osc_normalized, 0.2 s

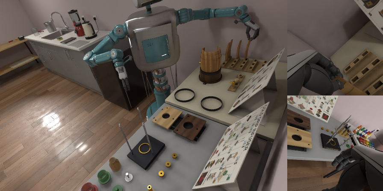R 412 -271 963, 0 0 -100, 100 0 0, 59, tips 15 10 124, 24 84 125, 6 84 125. L 177 726 967, -3 -3 -100, -73 -69 4, 2, tips 15 -38 124, 24 -55 125, 6 -56 125. Base. Camera 1385 -138 1575, -80 -3 -60, 11 97 -21

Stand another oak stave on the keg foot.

[0.000, 0.000, 0.000, 0.000, 0.000, 0.000, -0.25, 0.000, 0.000, 0.000, 0.000, 0.000, 0.000, 0.000, 0.000, 0.000, 0.022, -0.055, 0.188, 0.002, -0.003, -0.090, 1.00, 0.000, 0.000, 0.000, 0.000, 0.000, 0.000, 0.000, 0.000, 0.000, 0.000, 0.000, 0.000]
